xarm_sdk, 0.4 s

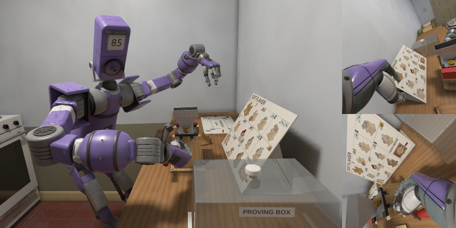R 530 -57 134, -51 86 -2, 61 34 -71, 16, tips 14 31 124, 24 61 125, 5 62 125, -10 43 56. L 488 338 316, 18 -8 -98, -89 41 -20, 20, tips 15 -22 124, 16 -71 126, 6 -43 74, -10 -40 66. Base. Camera 911 -657 437, -55 79 -25, 83 56 -6
right.set_servo_cartesian([529.9, -57.0, 133.5, -91.7, -44.7, 31.5])
right.set_gripper_position(138)
right.move_thumb(14.3, 31.0, 123.9)
right.move_index(23.9, 61.5, 124.8)
right.move_middle(5.0, 61.6, 124.7)
right.move_ring(-10.1, 43.1, 56.0)
left.set_servo_cartesian([487.9, 338.4, 316.3, -168.5, 0.3, -114.9])
left.set_gripper_position(181)
left.move_thumb(15.0, -21.8, 124.3)
left.move_index(15.5, -71.2, 125.8)
left.move_middle(6.2, -43.3, 74.0)
left.move_ring(-10.4, -40.3, 65.7)
base.move(0.0, 0.0, 0.0)

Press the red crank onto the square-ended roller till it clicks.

right.set_servo_cartesian([530.1, -54.8, 134.2, -91.7, -43.0, 31.6])
right.set_gripper_position(8)
right.move_thumb(19.1, 67.4, 106.1)
right.move_index(20.8, 43.8, 117.8)
right.move_middle(5.0, 42.1, 114.6)
right.move_ring(-10.1, 43.2, 56.1)
left.set_servo_cartesian([487.6, 338.7, 317.1, -168.5, 0.3, -114.9])
left.set_gripper_position(176)
left.move_thumb(14.4, -21.8, 124.3)
left.move_index(15.5, -70.8, 125.7)
left.move_middle(6.1, -43.5, 74.2)
left.move_ring(-10.4, -40.3, 65.8)
